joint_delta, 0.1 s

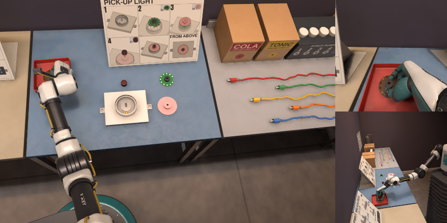R joints 48 -7 47 2 -45 41, 736 -104 24, 26 53 -81, 90 -44 -1, 12, tips 15 28 124, 15 66 125, 7 44 63, -10 41 56, -22 41 51. Torso joints 365. Base. Camera 82 -281 1075, 31 -22 -92, -32 -94 12

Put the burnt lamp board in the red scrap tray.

R495494535476471526508t500494500i500507500m500499505r500500503l501498502 B500500500
